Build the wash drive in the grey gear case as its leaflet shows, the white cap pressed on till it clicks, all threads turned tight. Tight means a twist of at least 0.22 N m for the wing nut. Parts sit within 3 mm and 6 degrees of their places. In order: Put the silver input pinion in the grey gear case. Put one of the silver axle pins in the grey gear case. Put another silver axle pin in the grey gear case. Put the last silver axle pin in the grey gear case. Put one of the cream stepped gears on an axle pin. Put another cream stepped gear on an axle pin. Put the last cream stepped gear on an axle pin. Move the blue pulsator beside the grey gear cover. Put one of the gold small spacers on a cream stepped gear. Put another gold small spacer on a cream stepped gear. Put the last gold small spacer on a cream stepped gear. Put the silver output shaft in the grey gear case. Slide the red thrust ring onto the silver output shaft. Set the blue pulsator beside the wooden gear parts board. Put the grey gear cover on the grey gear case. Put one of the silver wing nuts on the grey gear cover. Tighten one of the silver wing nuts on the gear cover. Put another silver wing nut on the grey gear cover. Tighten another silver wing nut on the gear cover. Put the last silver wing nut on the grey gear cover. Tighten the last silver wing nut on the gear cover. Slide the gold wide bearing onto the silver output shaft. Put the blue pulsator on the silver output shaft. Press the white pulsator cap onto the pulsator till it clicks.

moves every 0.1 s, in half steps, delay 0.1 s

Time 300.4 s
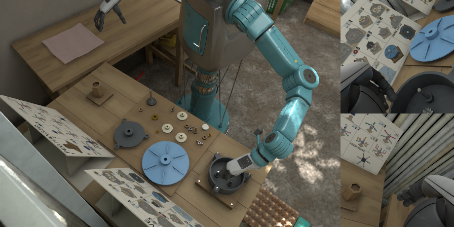C554 R433666491500600500412500453096t515488623i521606624m504606625e445606575 L555715334495600498595505531014t517474607i517433608m507456572e618661400

L458498590502536501500
L459508593502536501500
L457516595500536500500
L459522593500536500500
L458524590503536500500
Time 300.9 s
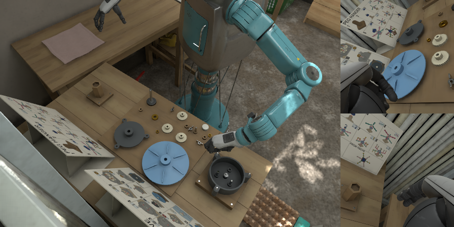C554 R433666491500600500412500453096t515488623i521606624m504606625e445606575 L544715359495600499600505500013t517473607i517433608m507456574e622662405

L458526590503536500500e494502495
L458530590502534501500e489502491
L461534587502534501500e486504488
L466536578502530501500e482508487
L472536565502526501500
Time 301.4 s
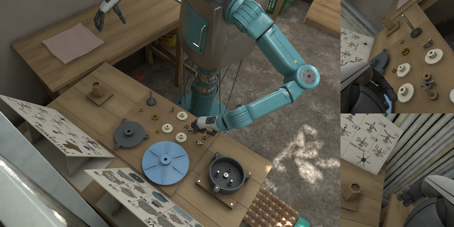C554 R433666491500600500412500453096t515488623i521606624m504606625e445606575 L533722383495600502594505467013t517473607i517433608m507456574e619663403

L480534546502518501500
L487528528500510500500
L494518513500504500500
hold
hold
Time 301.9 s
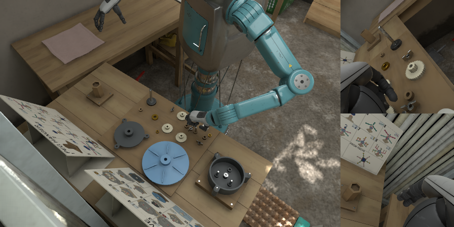C554 R433666491500600500412500453096t515488623i521606624m504606625e445606575 L528730394496600503589505454013t517473607i517433608m507456574e615666401

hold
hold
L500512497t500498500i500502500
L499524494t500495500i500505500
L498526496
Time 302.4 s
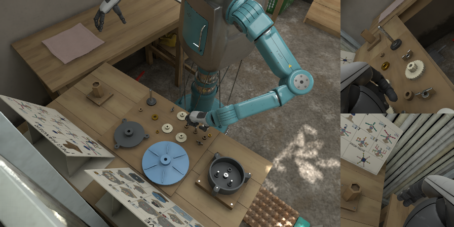C554 R433666491500600500412500453096t515488623i521606624m504606625e445606575 L528731394495600503589505454013t517473607i517433608m507456574e615667402

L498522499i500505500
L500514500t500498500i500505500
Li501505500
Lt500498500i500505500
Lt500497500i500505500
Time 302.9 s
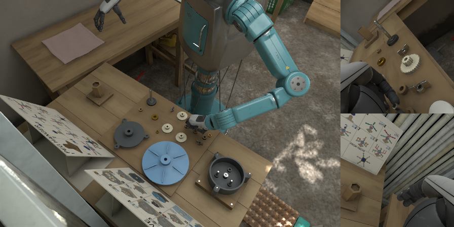C554 R433666491500600500412500453096t515488623i521606624m504606625e445606575 L528736394495600503589505454004t517468607i518441608m507456574e614669402

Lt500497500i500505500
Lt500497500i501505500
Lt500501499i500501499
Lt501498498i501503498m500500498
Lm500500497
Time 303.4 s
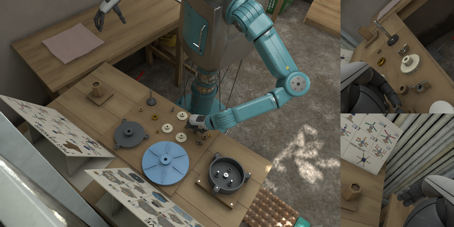C554 R433666491500600500412500453096t515488623i521606624m504606625e445606575 L528736394495600503589505454000t517466607i519446609m507456574e614669402

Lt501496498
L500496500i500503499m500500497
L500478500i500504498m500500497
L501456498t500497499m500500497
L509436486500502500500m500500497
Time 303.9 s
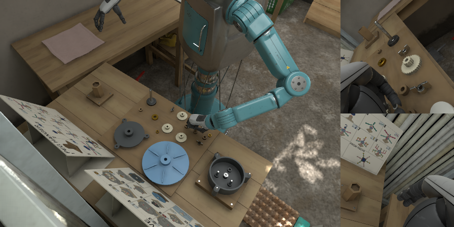C554 R433666491500600500412500453096t515488623i521606624m504606625e445606575 L528734394495600503589505454000t518465606i519446608m507456569e614668402

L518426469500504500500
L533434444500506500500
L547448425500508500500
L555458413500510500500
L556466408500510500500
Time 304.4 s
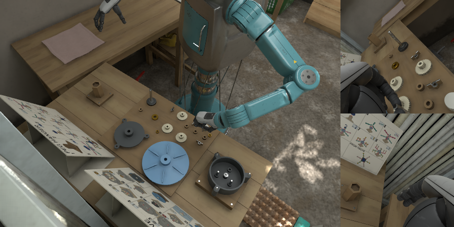C554 R433666491500600500412500453096t515488623i521606624m504606625e445606575 L535717382495600503587506450000t518465606i519446608m507456567e618661400

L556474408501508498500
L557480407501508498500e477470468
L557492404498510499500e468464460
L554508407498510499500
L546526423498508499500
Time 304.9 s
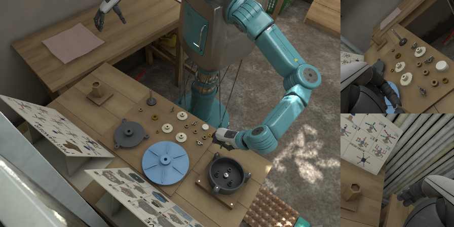C554 R433666491500600500412500453096t515488623i521606624m504606625e445606575 L550711358495600504582506443000t518465606i519446608m507456567e613655394

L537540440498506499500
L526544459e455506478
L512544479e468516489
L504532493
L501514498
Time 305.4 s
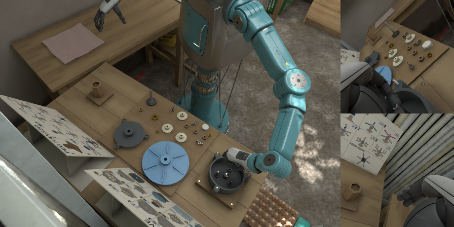C554 R433666491500600500412500453096t515488623i521606624m504606625e445606575 L558720344495600504579507439000t518465606i519446608m507456567e601654387

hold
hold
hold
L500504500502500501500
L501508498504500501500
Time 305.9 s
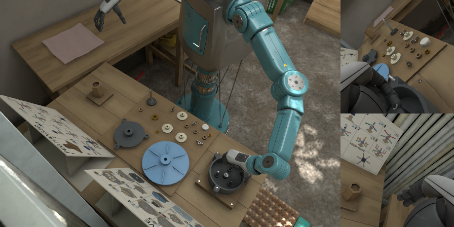C554 R433666491500600500412500453096t515488623i521606624m504606625e445606575 L559722344495600504579506439000t518465606i519446608m507456567e601655387

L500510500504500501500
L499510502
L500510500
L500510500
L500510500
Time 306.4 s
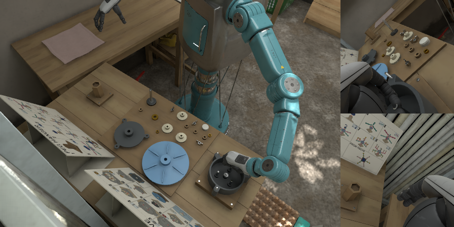C554 R433666491500600500412500453096t515488623i521606624m504606625e445606575 L559725344495600506579508439000t518465606i519446608m507456567e598658387

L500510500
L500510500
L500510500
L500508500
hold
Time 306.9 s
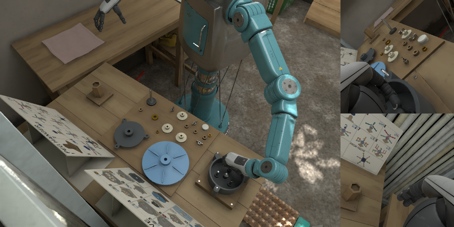C554 R433666491500600500412500453096t515488623i521606624m504606625e445606575 L559727344495600506579508439000t518465606i519446608m507456567e596660387

hold
L500498500m500500499
Lt500499499i500501499
Lt500501500i500499500m500500501
L500498500m500500501
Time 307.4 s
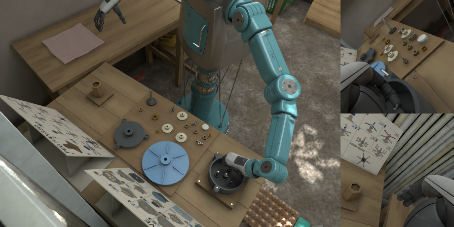C554 R433666491500600500412500453096t515488623i521606624m504606625e445606575 L559727344495600506579508439000t518465606i519446608m507456566e596660387

L500496500t500502500i500499500
L500492500t500503500i500498499
L500480500t500504500i499496500
L500468500t499509500i498488500m500500503
L500454500t500506500m499500505
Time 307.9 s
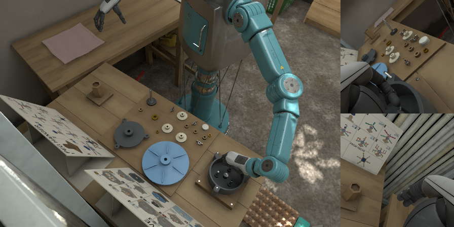C554 R433666491500600500412500453096t515488623i521606624m504606625e445606575 L559724344495600506579508440005t517470606i518442608m507456567e597658387

L500444500t500502500m499500506
L502444501
L502452501
L500472500m500500501
Lm500500501
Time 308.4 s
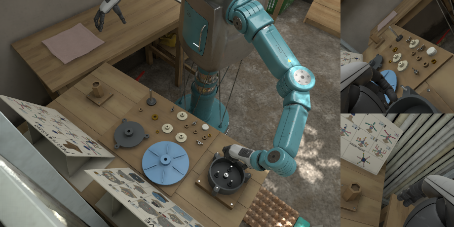C554 R433666491500600500412500453096t515488623i521606624m504606625e445606575 L559711344495600506579507439014t517473606i517432608m506456573e603650386

hold
L500500500
hold
Lt500502504i500497505m500500504
Lt501512514i498485515m499495523
Lt500526517i500472516m498473543
Lt499533512i502469509m498448545
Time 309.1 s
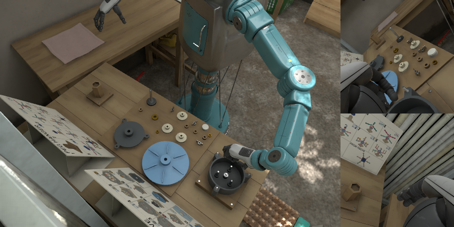C554 R433666491500600500412500453096t515488623i521606624m504606625e445606575 L559710344495600506579508439019t518476612i516427616m506457581e603649386

Lt499526504i504482502m499448527
Lt498514500i504491499m500462508
Lt498506499m500482500
Li502498499
Li501499500
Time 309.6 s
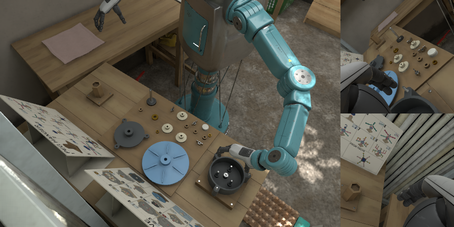C554 R433666491500600500412500453096t515488623i521606624m504606625e445606575 L559711344495600506579508439096t516511623i520395624m504397626e603649386

L496498507t500494501i500508501m500506500e509488502
L485490524t500489501i500514501m500512500e522480505
L473490545t500488501i500514501m500512500
L462498564t500487500i500511500m500512500
L456504575500500500500t500488500i500512500m500512500
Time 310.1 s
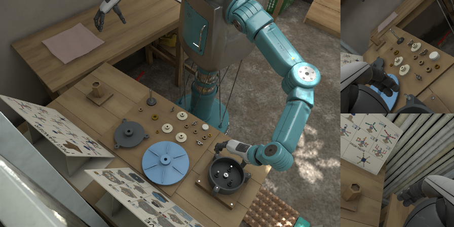C554 R433666491500600500412500453096t515488623i521606624m504606625e445606575 L555709349495600506579508439080t515502624i521408625m504405625e608647388

L452508577498500499500t500488500i500511500m500512500
L452512577t500488500i500511500m500512500e522516521
L453514578t500489500i500512500m500512500e516512516
L453518578t500490500i500507500m500512500e511508512
L453518578500500500500t500491500i500506500m500505500e505508507
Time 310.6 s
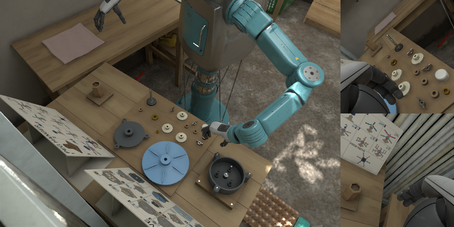C554 R433666491500600500412500453096t515488623i521606624m504606625e445606575 L543712370496600505579506439045t515484624i521425626m504423626e615653394

L453520578t500497500m500504500e500502500
L453520578500500500500t500497500e495494493
L454520577t500498499i500503499m500503499
L453522575499500502500t500499500i500501500m500501500
L453524575t500499500
